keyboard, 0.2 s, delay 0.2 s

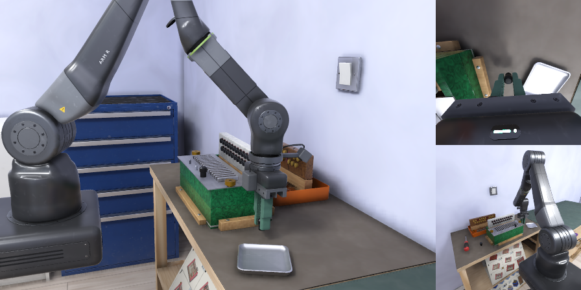R 100 347 761, -1 100 0, 33 0 -94, 17. Base. Camera 387, 0 23 97, 100 -1 0

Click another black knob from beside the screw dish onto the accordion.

> a10 r51 w12 x17
